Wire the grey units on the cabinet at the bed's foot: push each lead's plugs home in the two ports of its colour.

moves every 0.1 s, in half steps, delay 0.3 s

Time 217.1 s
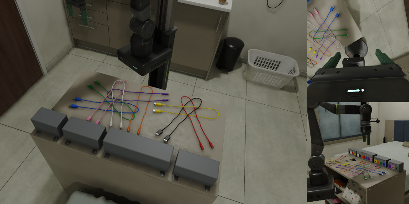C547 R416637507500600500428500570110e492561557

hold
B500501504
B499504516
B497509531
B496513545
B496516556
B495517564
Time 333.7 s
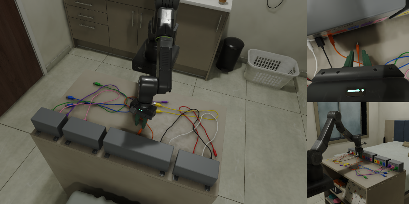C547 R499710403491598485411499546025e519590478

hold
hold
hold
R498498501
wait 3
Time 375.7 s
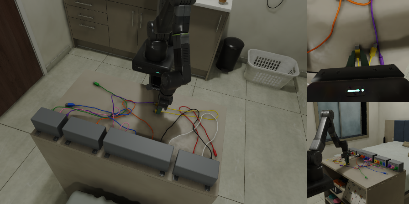C547 R521723436483599501508500600014e535586483

R499470502500496500500
R500444500500490500500
R508434488500480500500
R515440467500470500500
R530460438500456500500
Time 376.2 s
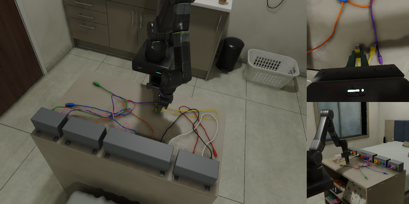C547 R521718436483599501506500600014e535585485

R542484416500446500500
R546496409500440500500
R545500411498436499500
R545500411498434499500
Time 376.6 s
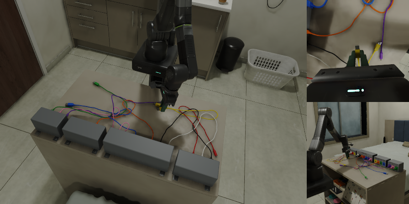C547 R526708426483599497478500598014e535581490

R545498411498434499500
R546498409498436499500
R546500407498438499500
R546506409500446500500
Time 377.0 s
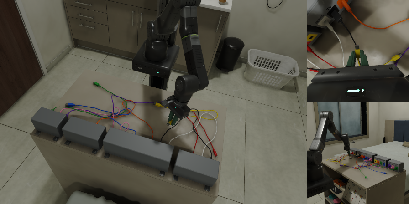C547 R537708405487599489434499575014e539588482

R540512414500456500500
R524522436499470498500
R509528461499484498500
R501522480
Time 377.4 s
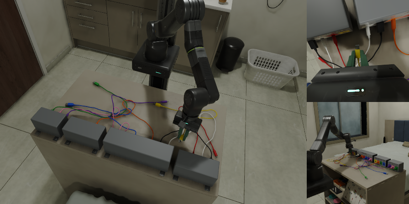C547 R547709384493599485408499540014e543600472

R500512492
hold
hold
hold
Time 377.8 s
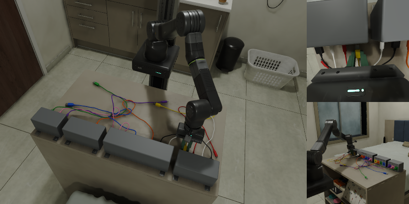C547 R550715375495599484405500530014e545610465

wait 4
R497498503
hold
hold
hold
R499498502
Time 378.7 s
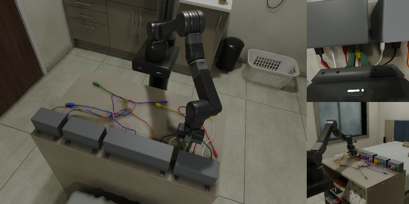C547 R550715375495599484405500530014e545610464

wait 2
R497498495
R495498488499500502500
R494498486
R495498486
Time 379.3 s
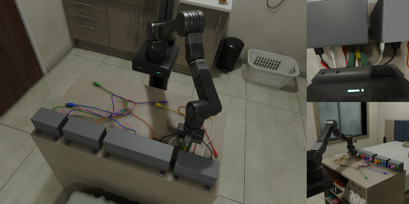C547 R549715375495599484405500530014e545610464

R496496493
hold
hold
hold
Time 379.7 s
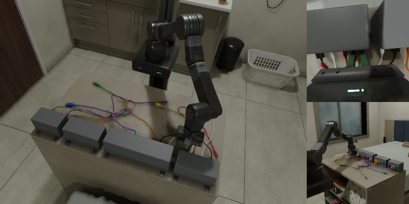C547 R549715372494599484405499530014e545613463

R494496486
R489496472
R490496476
hold
hold
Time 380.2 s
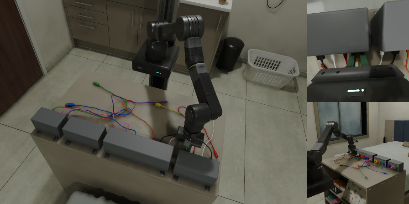C547 R548715371494599485405499530014e545614462

R495496486
R497496495
R501496504
R498496501
R495496495
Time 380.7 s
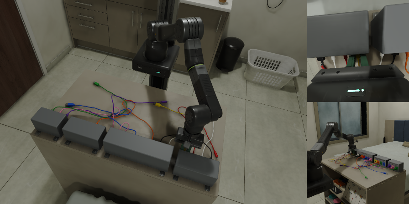C547 R548715370494599486405499530014e544616461

hold
R496496493
hold
hold
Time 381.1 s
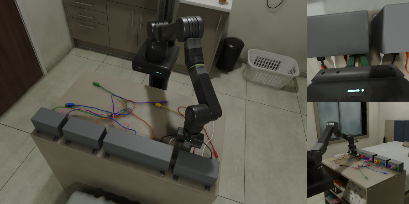C547 R548715370495599485405499530014e544615461

R497496497498500499511
R498496501
R499496502
hold
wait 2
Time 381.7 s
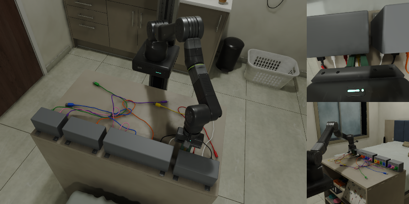C547 R548715370495599485405500530015e544615461

hold
hold
R505478514
R515460523498498499500
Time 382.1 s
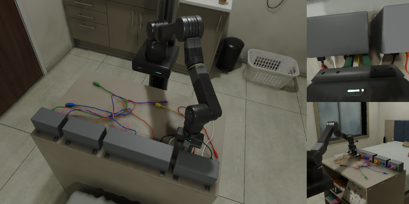C547 R548715370495599484405500530025e544614461

R537462523498490499500
R560476516500480500500
R584488511500468500500
R601494509500460500500
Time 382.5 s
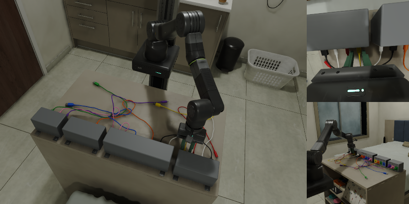C547 R551710373495598483404500528025e545610464

R603502510500460500500
R595506510500464500500
R574508510500472500500
R554508509500482500500
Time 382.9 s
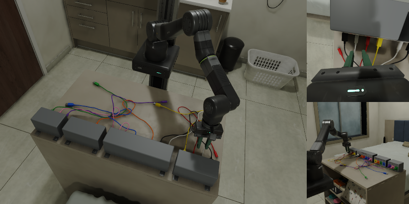C547 R571708375499598483400500503025e553610467

R531506507501492498500
R515504504499496498500
hold
R499498504500500500500
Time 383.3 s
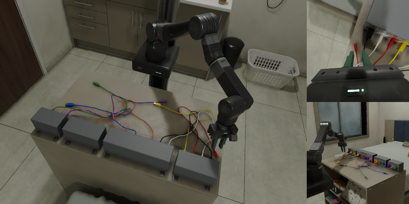C547 R586710377502599483401499485025e561614468

hold
R499498502
hold
hold
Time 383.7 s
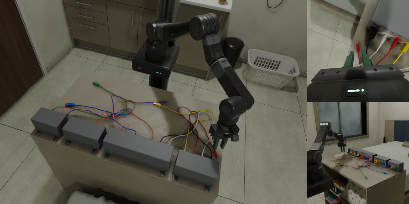C547 R587711377503599483401500484025e562614468

hold
R499516498500500500492
R500534492
R500538492
R499532496498498499500
R499524498
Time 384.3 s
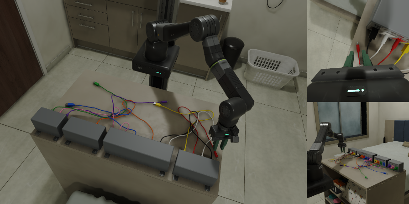C547 R587713376502599483401500484025e562616468

R500518500
R500514500
R500510500
hold
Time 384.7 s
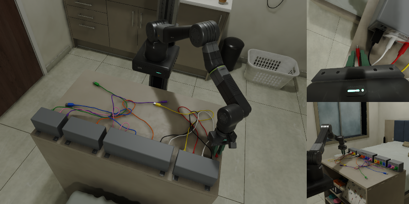C547 R587720375503598483401500483017e563621465

R499500502
R499498502500500500483
hold
hold
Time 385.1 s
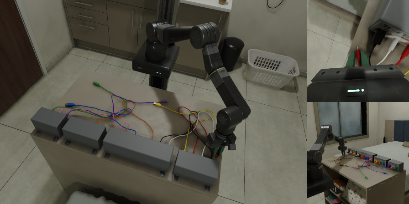C547 R587723374503598482401500483017e563623464

hold
hold
hold
hold
